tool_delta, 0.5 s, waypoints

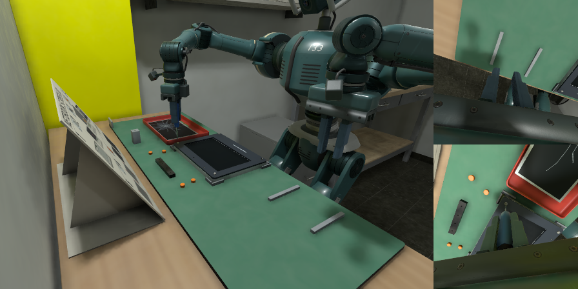R -132 268 803, 0 100 0, 25 0 97, 17. L 231 210 452, 0 100 0, -65 0 76, 22. Base. Camera 392, 1 41 91, 100 -2 0

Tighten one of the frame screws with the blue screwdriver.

R500500520500500501483 L500500500 B500500500
